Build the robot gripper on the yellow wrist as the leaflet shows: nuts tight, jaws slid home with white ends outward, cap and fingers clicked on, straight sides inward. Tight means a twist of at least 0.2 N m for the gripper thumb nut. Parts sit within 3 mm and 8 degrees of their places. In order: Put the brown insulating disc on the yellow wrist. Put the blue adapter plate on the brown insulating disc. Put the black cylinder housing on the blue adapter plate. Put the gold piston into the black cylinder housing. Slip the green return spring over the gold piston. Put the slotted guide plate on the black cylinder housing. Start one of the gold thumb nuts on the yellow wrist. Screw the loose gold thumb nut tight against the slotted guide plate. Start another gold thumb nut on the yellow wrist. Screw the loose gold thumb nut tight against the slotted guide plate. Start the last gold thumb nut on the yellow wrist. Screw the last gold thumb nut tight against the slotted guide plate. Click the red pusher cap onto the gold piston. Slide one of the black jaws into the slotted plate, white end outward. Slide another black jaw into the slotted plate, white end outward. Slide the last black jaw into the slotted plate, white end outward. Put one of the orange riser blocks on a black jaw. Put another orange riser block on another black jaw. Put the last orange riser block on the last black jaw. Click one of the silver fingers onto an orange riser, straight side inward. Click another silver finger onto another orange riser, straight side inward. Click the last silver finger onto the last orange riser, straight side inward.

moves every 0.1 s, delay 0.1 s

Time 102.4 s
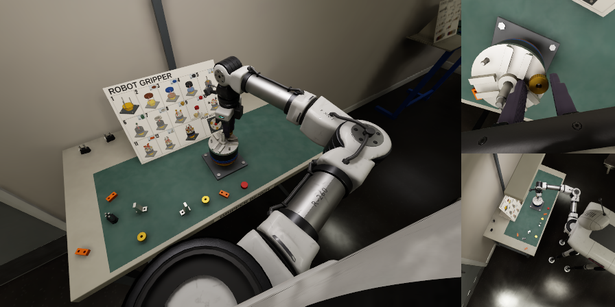C551 R495624375500600500517500599033e558571310 E479551

R500501500500437500500
R500500500500438500500e500502500
R500500500500438500500
R500500500500438500500e500501500
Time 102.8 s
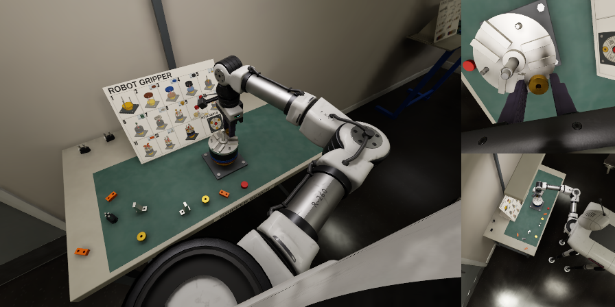C551 R495623375500600500436500577033e558571310 E479551

R500500500500438500500
R500499500500438500500
R500500500500437500500e500503500
R500501500500441500467
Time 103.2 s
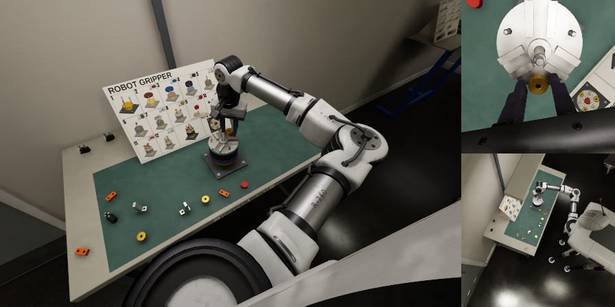C551 R495623375500600500400500501033e558573310 E479551

R500500500500460500500
R500500500500482500500
hold
R500500500500499500500
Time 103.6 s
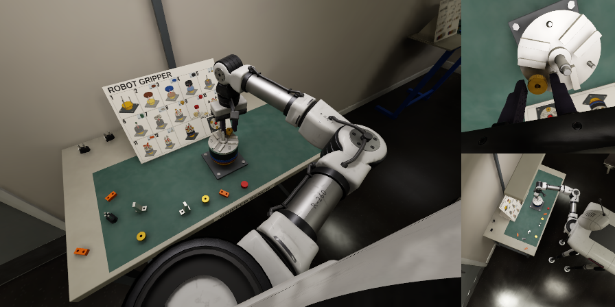C551 R495623375500600500411500455031e558573310 E479551

hold
hold
hold
hold
R500500500500524500500e500497500
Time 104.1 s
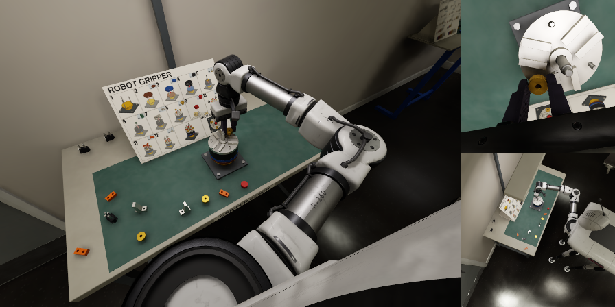C551 R495623375500600500411500455025e558573310 E479551

R499500500500548500500
R500500500500561500500e499494501
R500500500500562500500
R500500500500562500500e500493499
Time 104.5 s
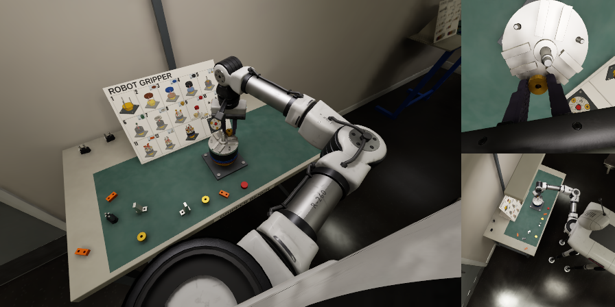C551 R495624375500600500404500527025e558573310 E479551

R500500500500562500500
R500500500500562500500
R500500500500562500500e500496500
R500500500500562500500
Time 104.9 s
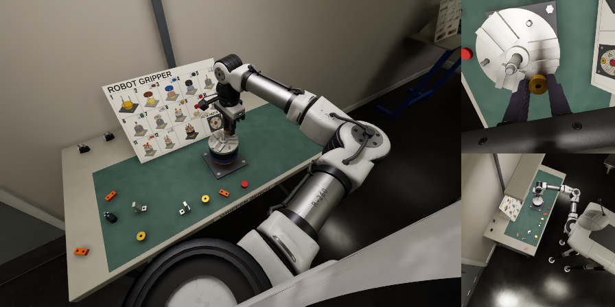C551 R495623375500600500457500590025e558570310 E479551

R500500500500562500500e500494500
R500500499500562500500
R500500499500562500500e500493499
R500499499500562500500
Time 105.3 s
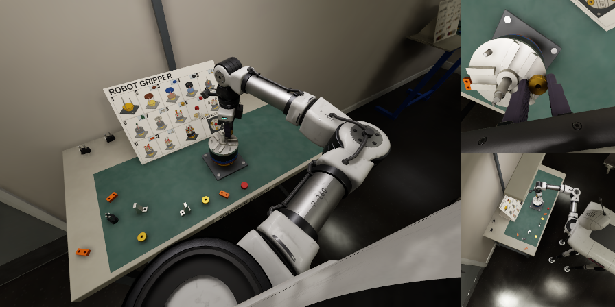C551 R495624375500600500541500591025e558570309 E479551

R500499499500562499500e500493499
R500499499500562499500e500492499
R500499499500562500500
R500499499500562500500e500494499
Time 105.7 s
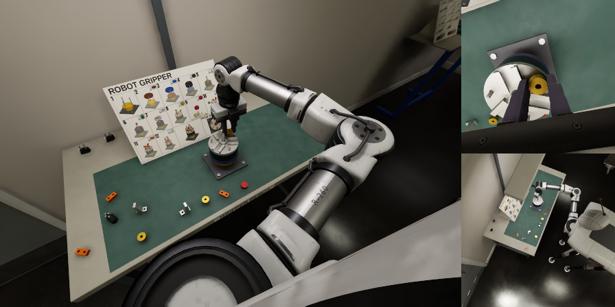C551 R495624375500600500596500529025e557567309 E479551

R500499499500562500500e500490498
R500499499500563500500
R500499500500563500500e499491499
R500499500500563500500
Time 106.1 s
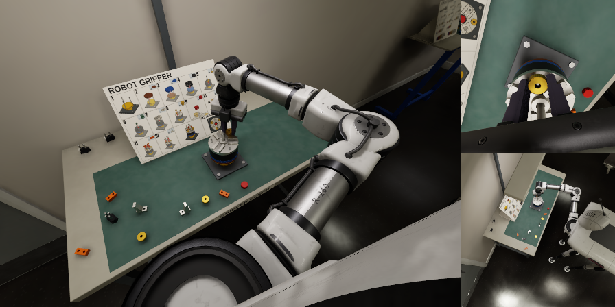C551 R495624375500600500584500446025e557564309 E479551

R500499500501563500500
R500499500500563500500e499491499
R501500500500559500500
R501500500500539500500
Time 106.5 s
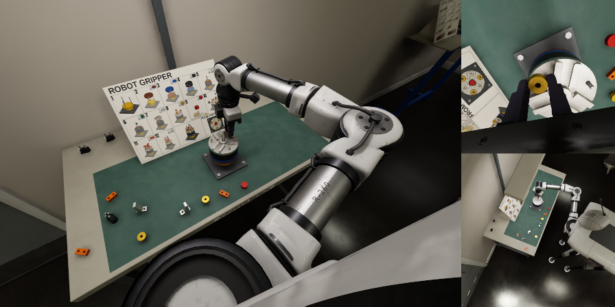C551 R495624375500600500516500401026e557561309 E479551

R500500500500517500500
hold
hold
R500500499500511500500
